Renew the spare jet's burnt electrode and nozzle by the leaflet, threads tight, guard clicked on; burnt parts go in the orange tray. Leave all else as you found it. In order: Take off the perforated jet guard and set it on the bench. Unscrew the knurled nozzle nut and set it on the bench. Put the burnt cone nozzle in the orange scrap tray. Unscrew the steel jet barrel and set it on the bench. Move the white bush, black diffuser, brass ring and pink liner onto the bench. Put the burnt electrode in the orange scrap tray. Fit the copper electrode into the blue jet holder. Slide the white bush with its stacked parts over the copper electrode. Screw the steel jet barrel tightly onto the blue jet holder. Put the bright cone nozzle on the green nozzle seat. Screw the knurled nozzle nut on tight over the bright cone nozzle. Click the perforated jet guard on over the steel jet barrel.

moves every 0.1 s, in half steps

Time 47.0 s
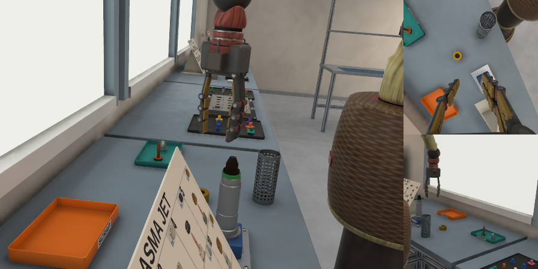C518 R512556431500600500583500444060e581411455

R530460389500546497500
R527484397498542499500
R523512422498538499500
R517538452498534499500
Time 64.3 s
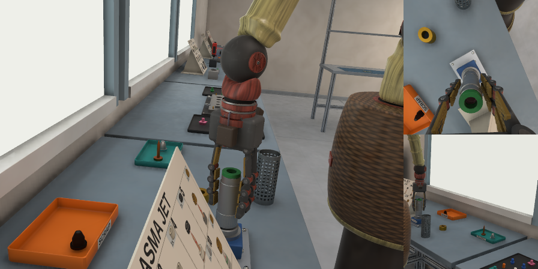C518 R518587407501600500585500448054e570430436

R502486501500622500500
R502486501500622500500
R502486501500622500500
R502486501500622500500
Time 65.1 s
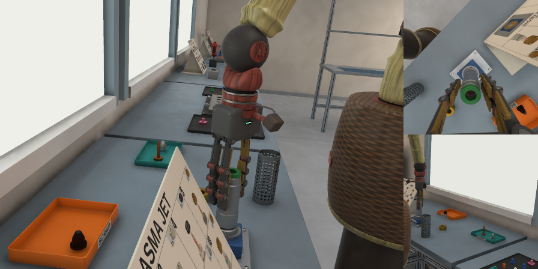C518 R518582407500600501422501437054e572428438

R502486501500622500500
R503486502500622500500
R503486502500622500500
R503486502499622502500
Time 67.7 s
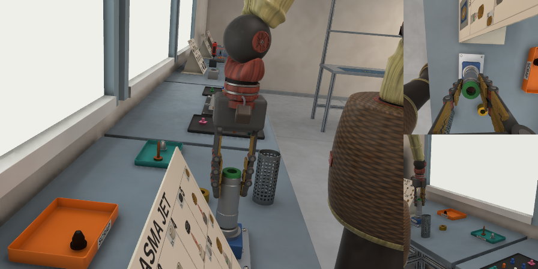C518 R518578407501600501401501488040e574425438

R499496504500376500500
R499496504500378500500
R500496503500378500500
R500496503500376500500
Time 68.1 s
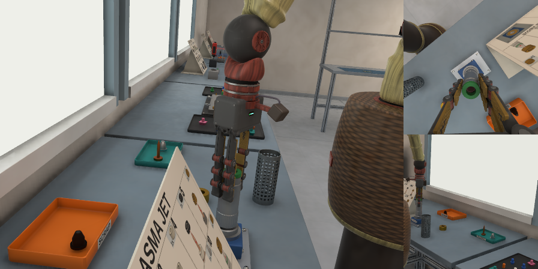C518 R518578407501600500447501415040e574425439

R500496503500376500500
R500496503500376500500
R500496503499376502500
R500496503499376502500
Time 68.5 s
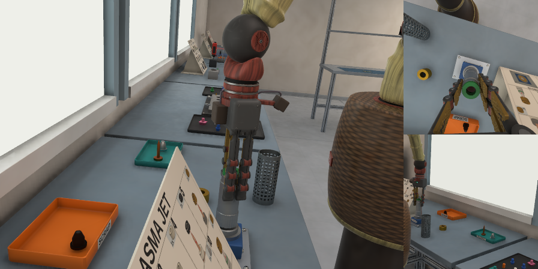C518 R518578407501600500534500406040e574425439

R500496503499376502500
R500496503500376500500
R500496503500376500500
R502496501500378500500
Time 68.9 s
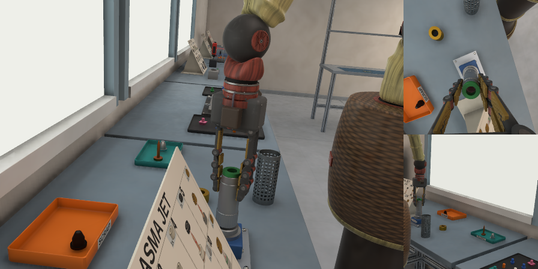C518 R518578407501600500595499468040e574425439

R502496501500378500500
R502496501500376500500
R502496501500376500500
R502496501500378500500
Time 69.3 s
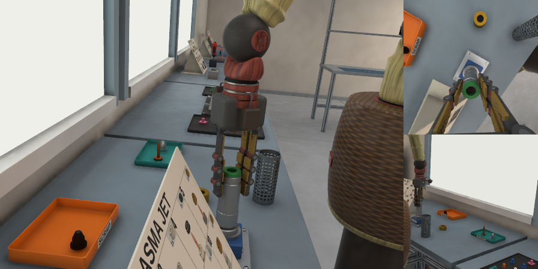C518 R518578407501600500584499555040e574425439

R500498503500378500500
R502498504500378500500
R502498504500378500500
R502498504500380500500
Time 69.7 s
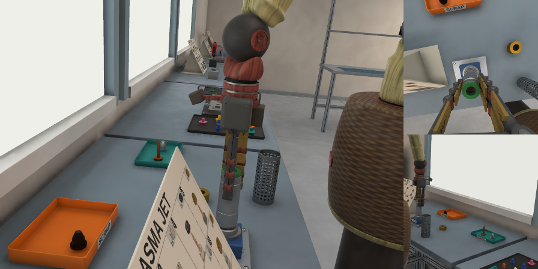C518 R518578407501600500510500600040e574425439

R502498504500414500500
R502498504500462500500
hold
hold
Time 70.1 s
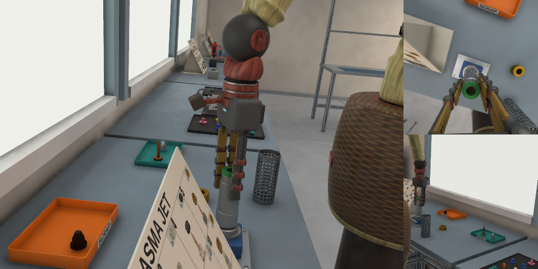C518 R518578407501600501471500596040e573425439

R502496501500500500500
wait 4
R502496501500500500500
hold
hold
hold
R503496502500500500510
R503496502500500500509
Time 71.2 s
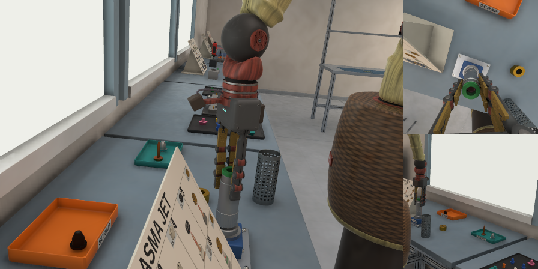C518 R518578407502600501471500596040e573425438

hold
hold
hold
hold
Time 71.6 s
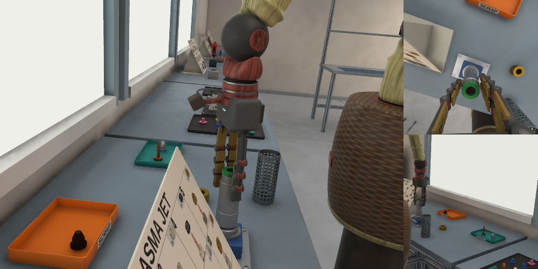C518 R518578407502600501471500596050e573425439

R503498500499518502500
R502498501500562503500
R502498504502598501500
R502496504500612500500
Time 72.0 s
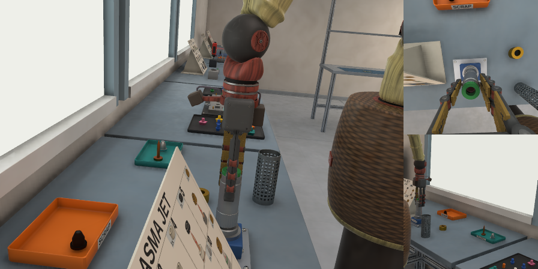C518 R518578407501600501520499598050e574425439

R502496501500612500500
R502496501500612500500
R503496502502614501500
R503496502502614501500
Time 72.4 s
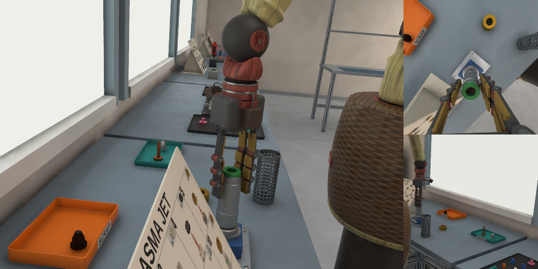C518 R518578407501600501586499551050e573425439

R503496500500614500500
R502496501499614502500
R503496502500612500500
R503496502500612500500
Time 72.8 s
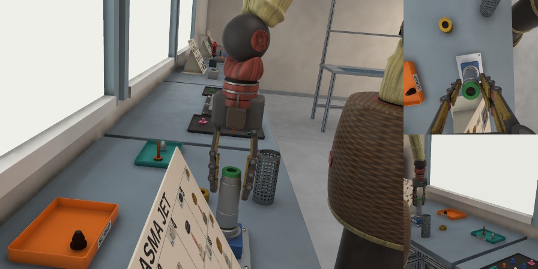C518 R518578407501600500596499471050e574425439

R502496501500614500500
R502498501500614500500
R502496501500612500500
R503496502500612500500
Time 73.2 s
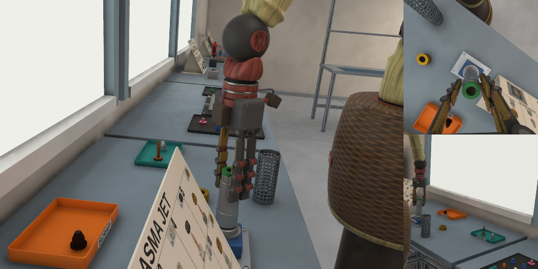C518 R518578407501600500543500410050e574425439

R503496502500614500500
R503496502500614500500
R502496501500614500500
R503496500500612500500
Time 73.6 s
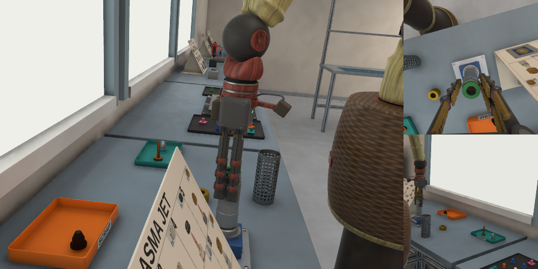C518 R518578407501600500462500408050e574425439

R503496500502612501500
R503496502502614501500
R503496502500614500500
R503496502500614500500
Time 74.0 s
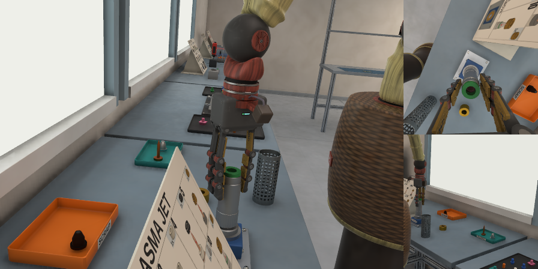C518 R518578407501600501406501466050e574425439

R502496501500614500500
R503498500499612502500
R504498501499612502500
R503496502500614500500
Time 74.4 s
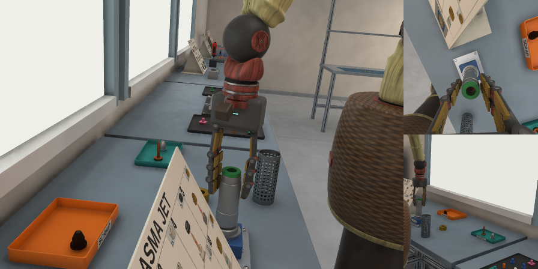C518 R518578407501600500412500547050e574425439

R502496501500596500500
R502496501500554500500
hold
hold
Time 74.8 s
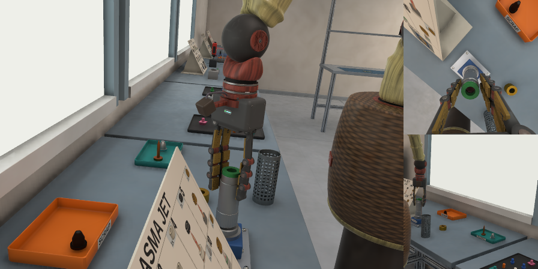C518 R518578407501600500433500574050e574425439

R503496502502498501460
R502496501502498501460
R503496500500500500460
hold
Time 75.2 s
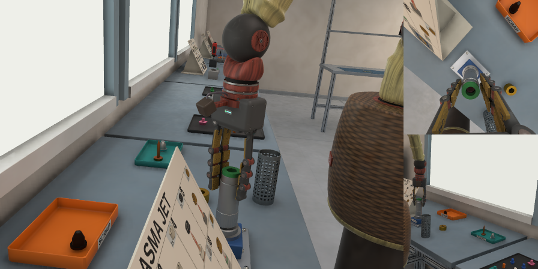C518 R518578407501600501433500574049e574425438

hold
R503496502500500500460
R502496504500500500460
R502496504500500500490
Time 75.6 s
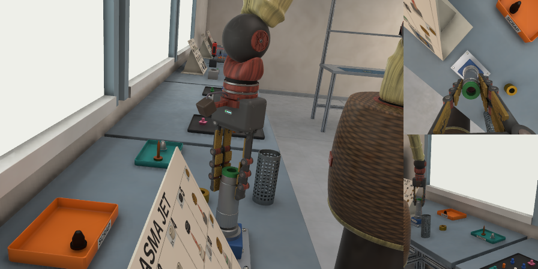C518 R518578407501600501433500574041e574425439

R502496504499496502490
R502496504499460502490
R502496504500412500500
R502496504500384500500
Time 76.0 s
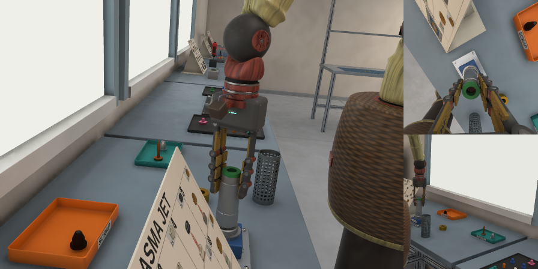C518 R518578407501600500409500540041e574425439

R502496504500378500500
R500496503500378500500
R500496503500376500500
R499496504500376500500
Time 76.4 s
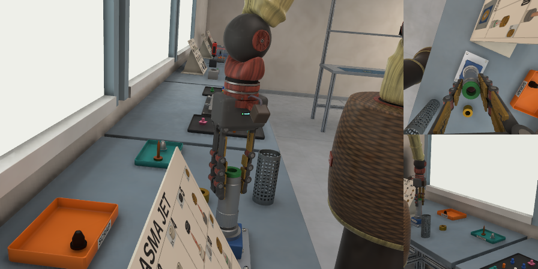C518 R518578407501600500411501454041e574425439

R499496504500376500500
R499496504500376500500
R500496503502376501500
R500496503502376501500
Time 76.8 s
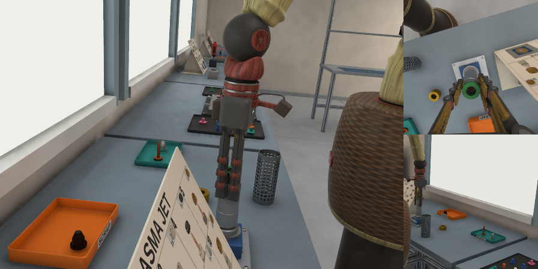C518 R518578407501600500481500402041e574425439

R499496502499376502500
R499498502500378500500
R499498502499378502500
R499498502499376502500
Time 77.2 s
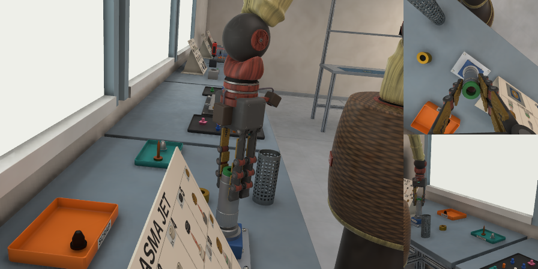C518 R518578407501600500564500423041e574425439

R500498503499376502500
R500498503500376500500
R502498501500376500500
R502498501500376500500
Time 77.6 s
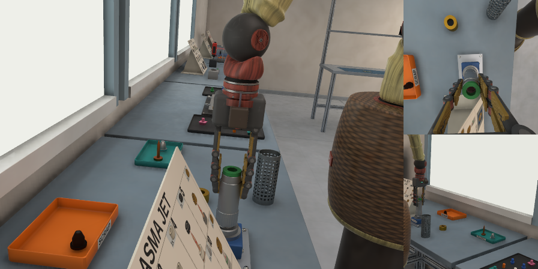C518 R518578407501600500600499503040e574425439

R502498501500376500500
R502498501500376500500
R502498501500376500500
R502498501500376500500
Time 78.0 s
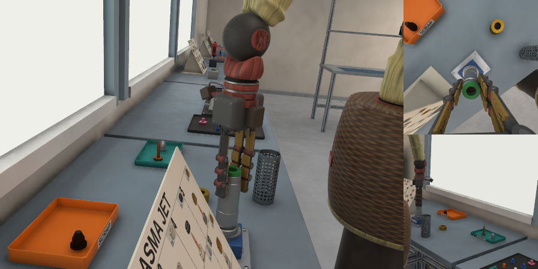C518 R518577407501600501560499580040e574425439

R502498501500378500500
R502498504500378500500
R502498504500380500500
R502498504500416500500
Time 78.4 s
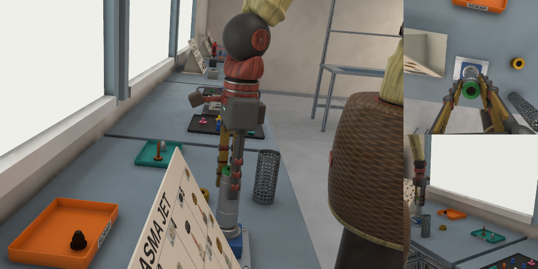C518 R518577407501600501479499598040e574425439

R502498504500464500500
hold
R502498504500498500500
hold
R503496502500500500500
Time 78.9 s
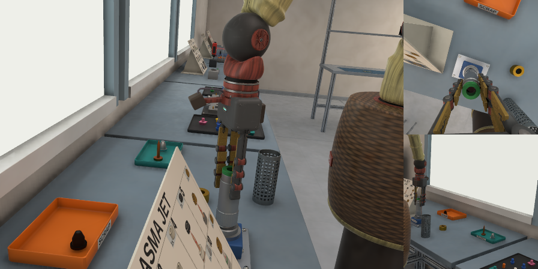C518 R518577407501600501472499596040e574425439

hold
hold
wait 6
R503496502500500500510
R503496502500500500509
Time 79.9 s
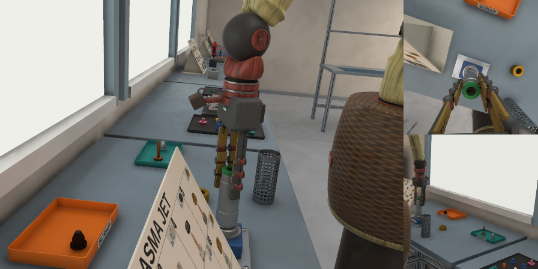C518 R518577407501600501472499596040e574425439

hold
hold
hold
hold
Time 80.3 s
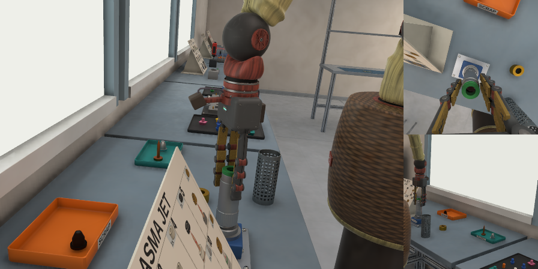C518 R518577407501600501472499596050e574425439

R503496500500520500500
R502498501500564500500
R500498503499598502500
R502498504499610502500
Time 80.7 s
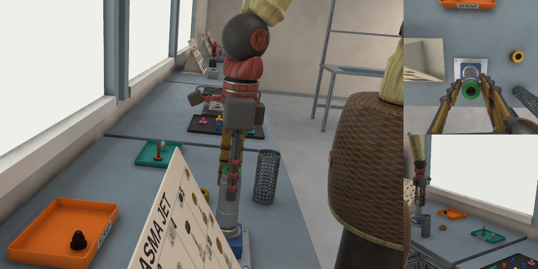C518 R518578407501600500512499599050e574425439

R503496502500612500500
R502496501500612500500
R502496501502612501500
R503496502502612501500
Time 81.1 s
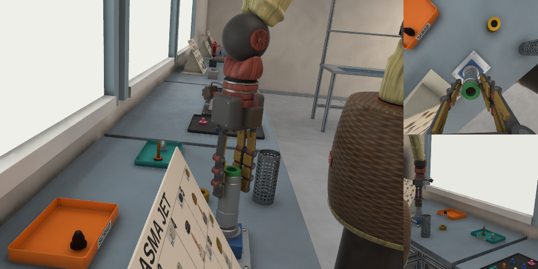C518 R518578407501600500581499559050e574425439

R502496501500612500500
R502496501500612500500
R502496501500592500500
R504496501500548500500
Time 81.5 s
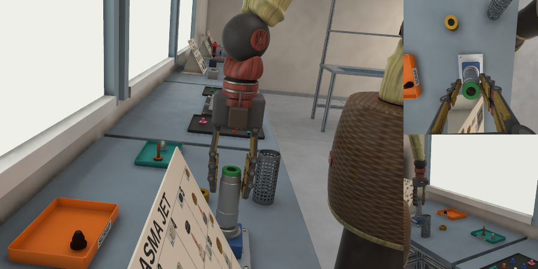C518 R518578407501600500599499486050e574425439

hold
hold
hold
R502496501500500500460
R502498501500500500460
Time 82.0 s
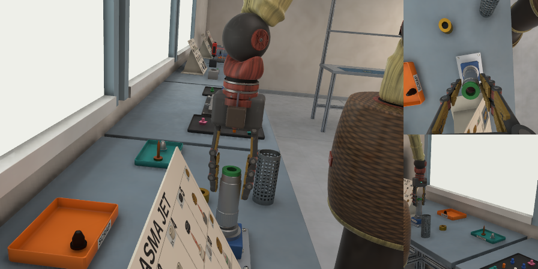C518 R518577407501600500598499480050e574425439

R502498501500500500460
hold
hold
R503496502499500502460
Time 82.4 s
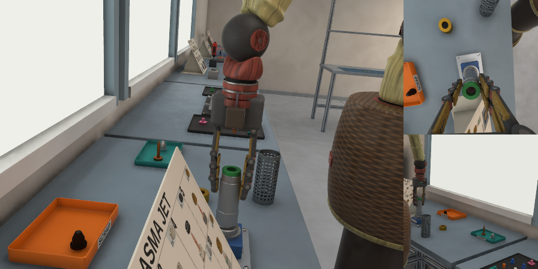C518 R518578407501600501598499480041e574425439

R503496502499500502460
R500496503500500500490
R500496503500500500490
R502496501500500500490
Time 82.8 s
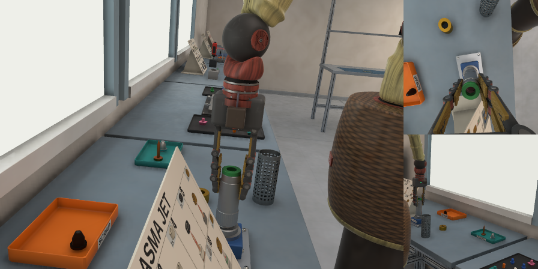C518 R518578407501600500598499480041e574425439

R502494501500478500500
R502494501500436500500
R500492503500402500500
R500490503500390500500
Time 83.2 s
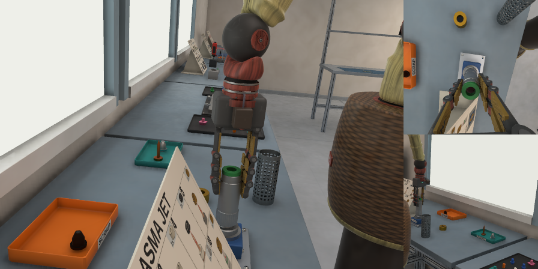C518 R518578407501600500598499520040e574425439

R500488503500388500500
R502486504500388500500
R502486504500388500500
R502486504500386500500
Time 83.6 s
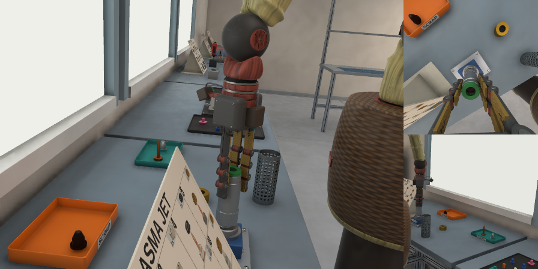C518 R518578407501600500552499585040e574425439

R500486503499386502500
R502488501499388502500
R502492501502410501500
R502492501502452501500
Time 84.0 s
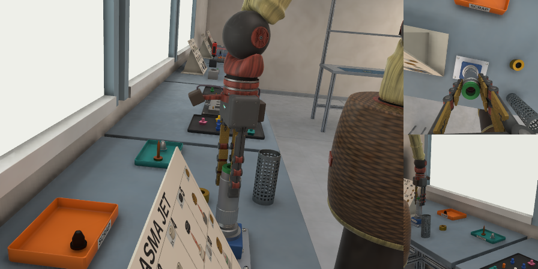C518 R518577407501600501478500597040e574424439

R502494501500486500500
hold
hold
R503484502
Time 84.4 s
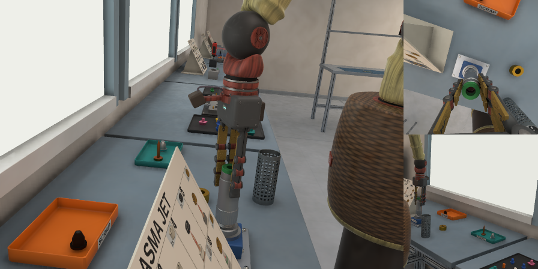C518 R518577407501600500472500596040e574424439

R503472502
R503452500
R503434500
R502420501
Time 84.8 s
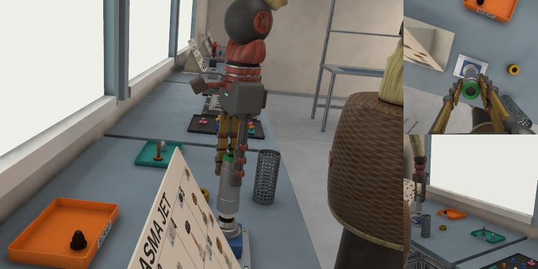C518 R518569407501600501472500596040e578419441

R503416502
R502420501
R502430501
R502450501
